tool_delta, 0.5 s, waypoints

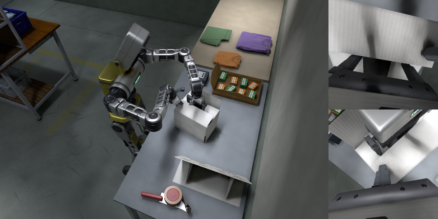R 69 1185 1017, 50 84 20, 38 0 -93, 0. L 168 1211 1005, 4 100 4, -77 1 64, 110. Base. Camera 1411, -3 77 63, 100 4 0

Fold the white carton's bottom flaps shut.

R491500523498504504500 L494498403499501500501 B500500500
